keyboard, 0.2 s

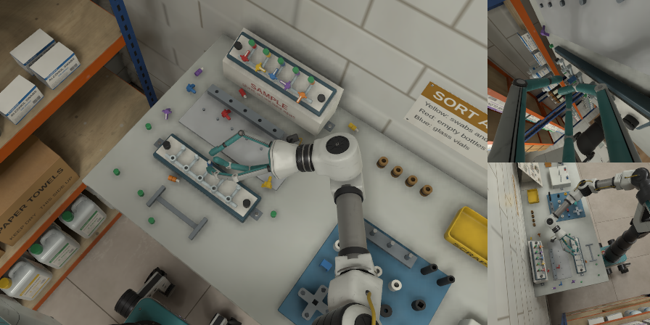R -62 940 387, -91 39 11, 9 45 -89, 29, tips 0 -22 199, -16 -9 182, -19 11 200. Base. Camera 1006, 0 92 38, 100 0 0

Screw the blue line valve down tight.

> d2 r15 w17 x14 thumb 0 2 0 index 31 18 18 middle 3 -2 0
